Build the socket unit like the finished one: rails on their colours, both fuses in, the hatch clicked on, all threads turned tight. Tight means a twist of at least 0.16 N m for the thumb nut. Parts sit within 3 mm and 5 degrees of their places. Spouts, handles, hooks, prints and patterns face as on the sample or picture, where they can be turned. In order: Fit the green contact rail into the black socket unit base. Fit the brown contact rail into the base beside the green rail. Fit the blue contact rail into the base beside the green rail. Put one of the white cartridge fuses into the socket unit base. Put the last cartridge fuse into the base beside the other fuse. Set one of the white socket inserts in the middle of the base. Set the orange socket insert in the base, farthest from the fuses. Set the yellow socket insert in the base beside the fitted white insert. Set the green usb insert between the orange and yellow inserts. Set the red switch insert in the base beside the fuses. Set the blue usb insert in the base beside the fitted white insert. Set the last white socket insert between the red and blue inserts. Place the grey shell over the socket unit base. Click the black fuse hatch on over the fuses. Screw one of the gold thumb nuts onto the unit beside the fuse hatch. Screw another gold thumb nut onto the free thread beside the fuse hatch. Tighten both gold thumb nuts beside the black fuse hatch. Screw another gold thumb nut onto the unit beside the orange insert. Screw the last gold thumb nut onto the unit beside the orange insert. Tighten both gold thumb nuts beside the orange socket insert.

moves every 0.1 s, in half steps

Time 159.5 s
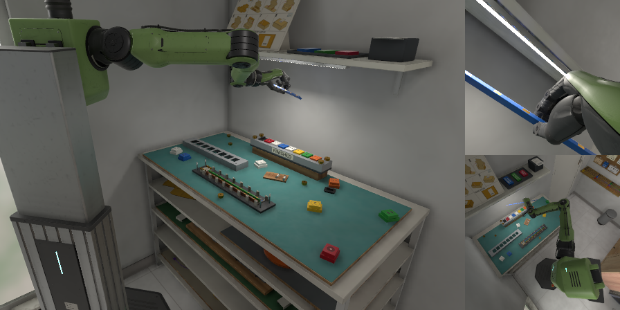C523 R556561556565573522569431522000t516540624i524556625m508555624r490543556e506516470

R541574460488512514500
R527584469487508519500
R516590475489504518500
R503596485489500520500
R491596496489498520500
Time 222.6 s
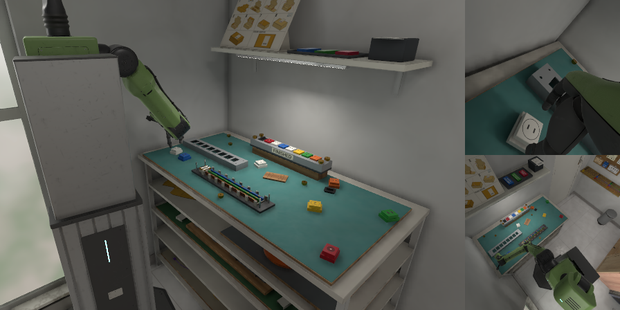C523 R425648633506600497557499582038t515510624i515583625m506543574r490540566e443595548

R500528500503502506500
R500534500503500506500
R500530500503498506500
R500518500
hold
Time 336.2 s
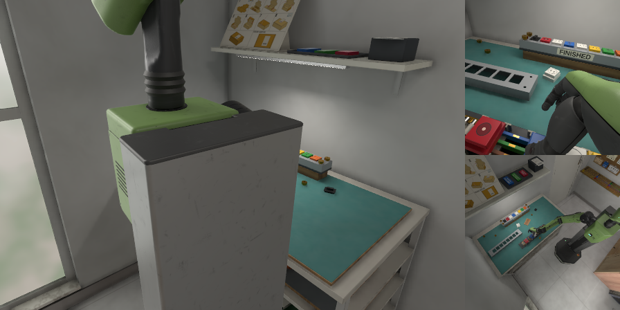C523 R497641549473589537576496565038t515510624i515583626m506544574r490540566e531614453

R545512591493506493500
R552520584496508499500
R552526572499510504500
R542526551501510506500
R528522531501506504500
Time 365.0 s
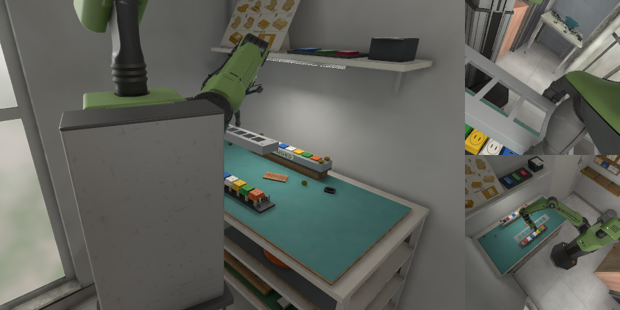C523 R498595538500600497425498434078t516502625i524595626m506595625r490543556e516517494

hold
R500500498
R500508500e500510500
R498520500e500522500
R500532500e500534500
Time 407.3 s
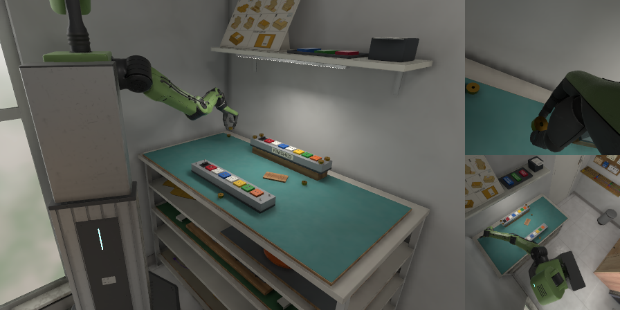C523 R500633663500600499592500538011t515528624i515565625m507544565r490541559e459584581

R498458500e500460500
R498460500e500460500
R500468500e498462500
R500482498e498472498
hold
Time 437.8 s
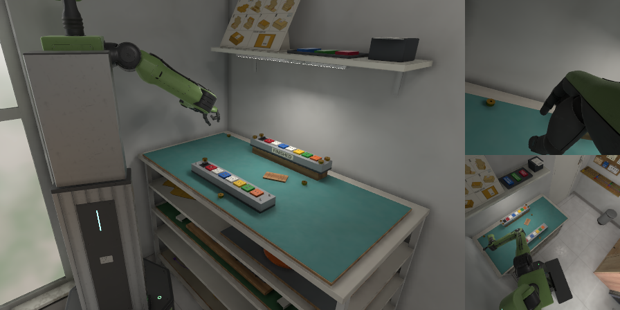C523 R477624659522594526591470529023t515521624i515573625m506543574r490540566e470574568

R539472570510534510500
R539472568508532513500
R541472568511530514500
R541472568511528516500
R542472572513526518500
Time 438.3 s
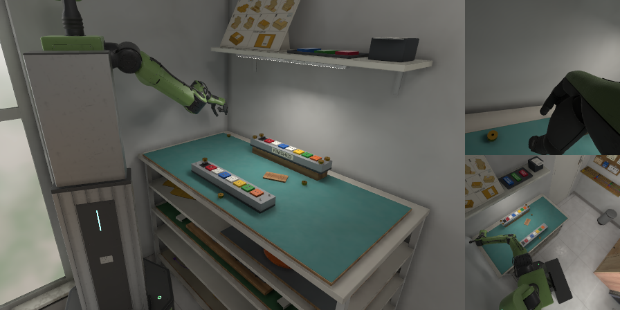C523 R488617678516594528599483500023t515521624i515573625m506543574r490540566e458579588

R542472574518522519500
R542474572522520520500
R543474567524516518500
R534478555521508514500
R525484538518504509500
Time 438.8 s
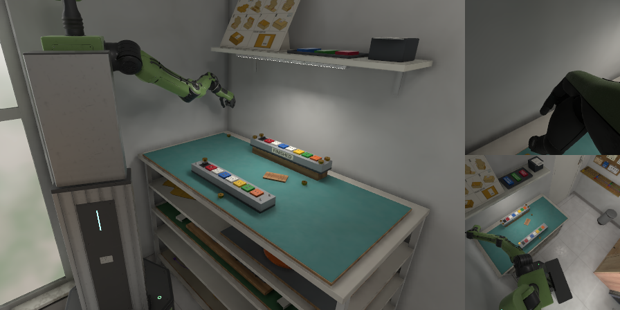C523 R497611697505590543599501485023t515521624i515573625m506543574r490540566e449570607

R514490520
hold
hold
hold
R502500500
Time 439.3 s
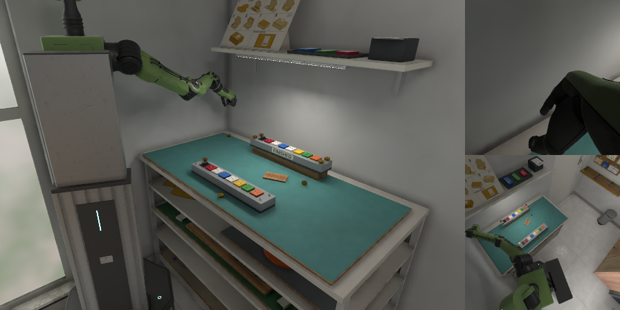C523 R498610699505589546599503485023t515521624i515573625m506543574r490540566e449568609

hold
R500506500e500506500
R498516500e500518500
R498528500e500530500
R500540500e500538500
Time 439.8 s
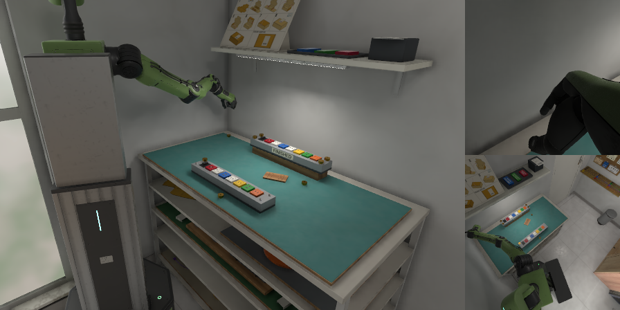C523 R498614698505589546599503485023t515521624i515573625m506543574r490540566e449572609

R500548500e500542500
R500554500e498546500
R500550500e498546500
R498546500e500544500
R498544500e500544500
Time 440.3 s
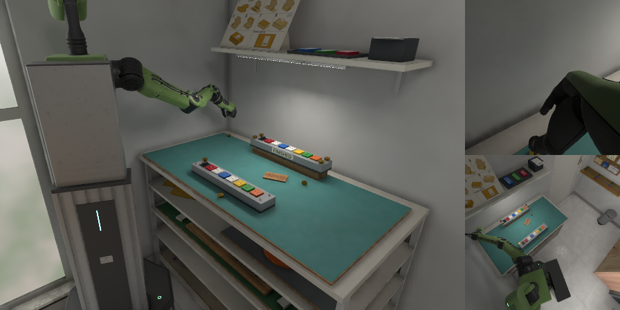C523 R498628698504589546599503485023t515521624i515573625m506543574r490540566e449585608

R500542502e500542500
R500544502e500544500
R500542500e500544500
R500544500e500544500
R500542500e500544500
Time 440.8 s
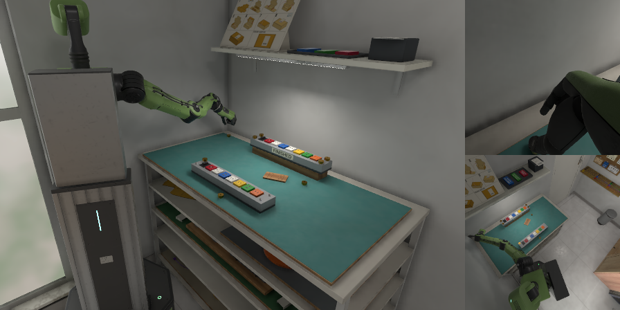C523 R498639698504589546599503485023t515521624i515573625m506543574r490540566e449597609

R498544500e500544500
R498544500e500544500
R500542500e500544500
R500536500e500542500
R500526500e502534500
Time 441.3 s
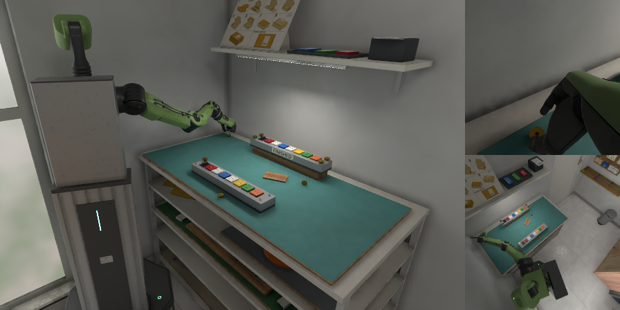C523 R498652698505589546599503485023t515521624i515573625m506543574r490540566e449609608

R500514500e500518500
hold
hold
R496510501500496500500
R494522503500492498500
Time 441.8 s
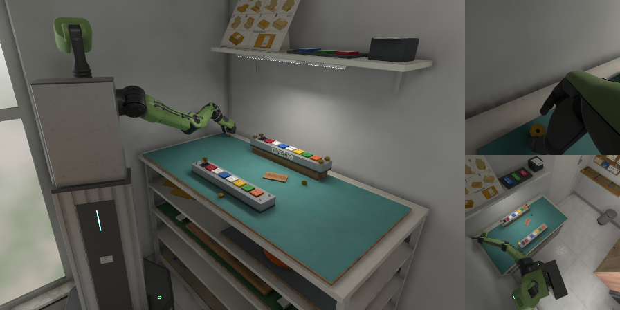C523 R498654699504589546599502486023t515521624i515573625m506543574r490540566e449612609

R496528503502492498500
R498526500502492498500
R500516500
hold
R498500500500500500500
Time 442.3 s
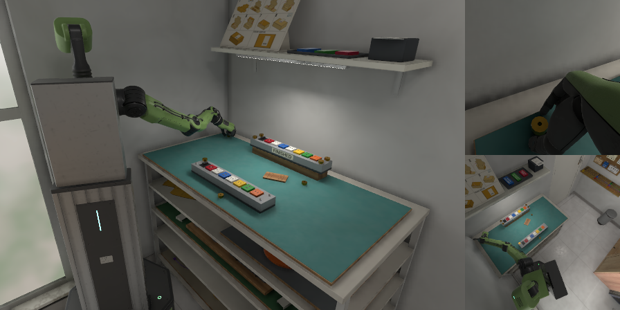C523 R498659699504588547600501491023t515521624i515573625m506543574r490540566e448614607

hold
R500500498t500505500i499496500
Rt500506500
Ri500495500
Rt500505500i500494500
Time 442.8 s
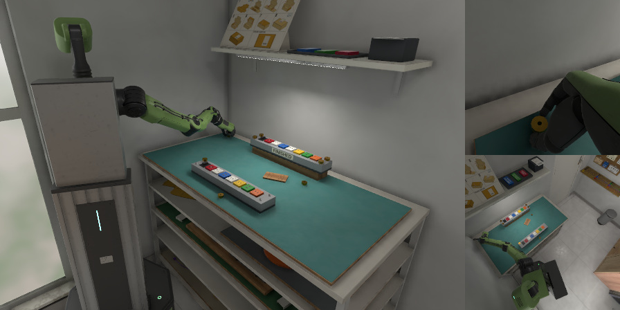C523 R498659699504588547600501491015t515526624i515569626m506543574r490540566e448614607

Rt500504500
Rt500504500i500494500
Rt500501500i500494500
Rt500502499i500497499
Rt501508498i501492497m500501499r500500498
Rt502514496i502488496m500500497r500500497
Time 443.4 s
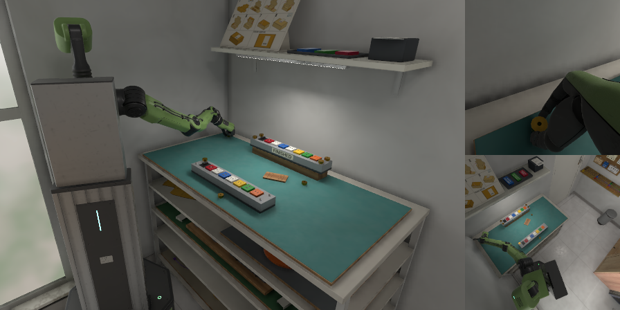C523 R498659699504588547600501491011t515528624i515564625m506543574r490540566e448614607

Rt501515496i502487496
Rt501515496m500500497r500500497
Ri502487496m500500497r500500497
Rm500500497
Rm500500497r500500497
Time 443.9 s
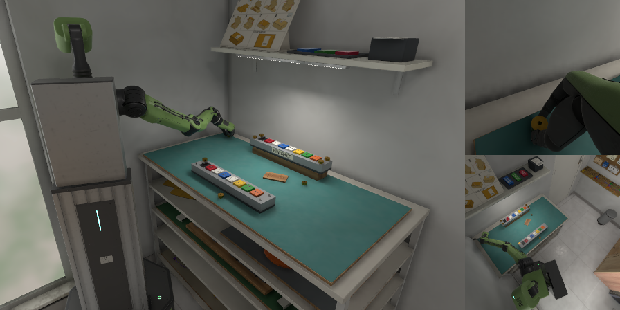C523 R498659699504588547600501491009t515530624i515563625m506543568r490540561e448614607

R500496500
R500476500500500498500m500500497r500501497
R498452500499502496500
R498430500497504496500m500500497r500501498
R500416500
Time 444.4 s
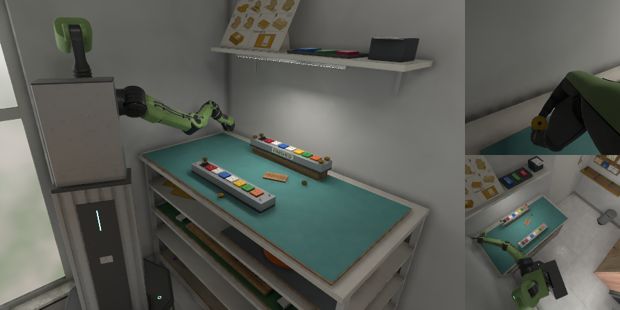C523 R498647699506589546599499489009t515530624i515563625m506544564r490541557e450612607

R500410500498502498500
R500414500498502498500m500501499r500501499
R500430500
R498452500
R500474500
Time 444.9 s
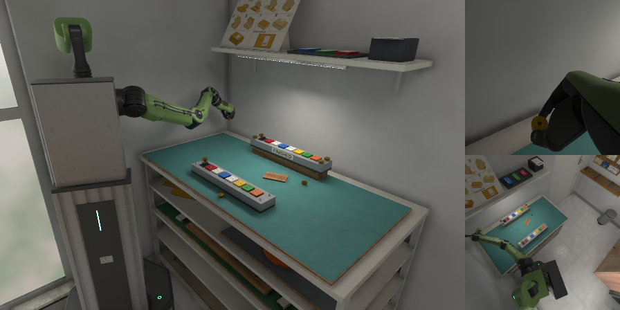C523 R498629699508589545599498488010t515530624i515563625m506545563r490542556e452605610

hold
hold
hold
B499500498
B495500491
B490500480
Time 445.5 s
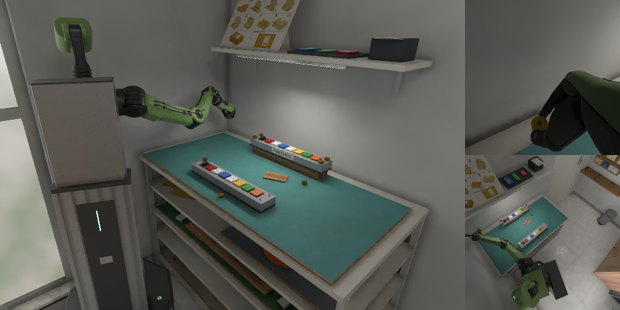C523 R499629698508589544599497488010t515530624i515563625m506545563r490542556e453605608

R501498496 B485500469
R503496495 B481501459
B477501450
R502498498 B473502443
B469502437
